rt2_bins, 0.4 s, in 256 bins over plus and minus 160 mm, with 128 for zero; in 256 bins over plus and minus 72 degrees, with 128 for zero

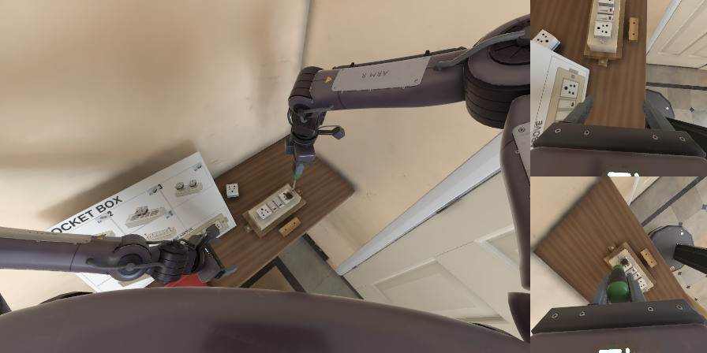R 542 -65 207, 0 0 -100, -99 -15 0, 29. L 293 138 92, 32 -37 -87, -75 -66 0, 88. Base. Head 4 57. Camera 125 7 775, 55 4 -84, 7 -100 0

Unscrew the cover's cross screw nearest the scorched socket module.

0 128 128 134 128 128 86 255 128 128 128 128 128 128 50 128 128 128 128 128
